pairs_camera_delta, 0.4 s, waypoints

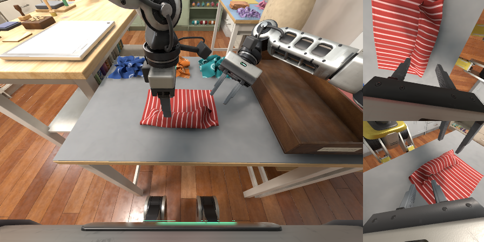R 122 -79 414, -56 81 17, -81 -58 10, 40. L -36 -50 361, 0 61 80, -2 80 -61, 65. Base. Head 0 53. Camera 347, 0 -61 -80

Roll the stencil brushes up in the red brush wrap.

R: position x=+36 y=-4 z=-14 rotation rx=+13.6 ry=-4.2 rz=+3.8 grip=+8 | L: position x=+0 y=+0 z=+0 | base forward=+0 left=+0 turn_left=+0.0
